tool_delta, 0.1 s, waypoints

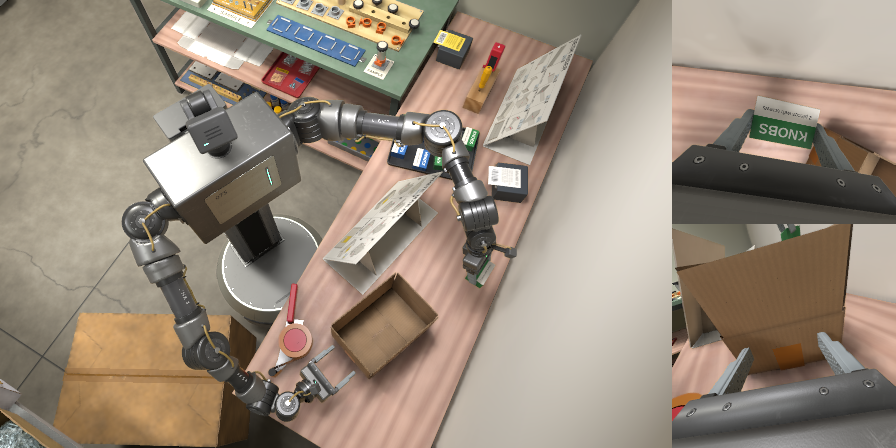R -16 1477 151, 75 23 62, 64 0 -77, 90. L 403 1326 402, 24 95 -22, -59 -4 -81, 79. Base. Camera 2342, -2 92 38, 100 2 0

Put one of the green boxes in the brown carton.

R500500500500501501500 L484597457495502511496 B501500500
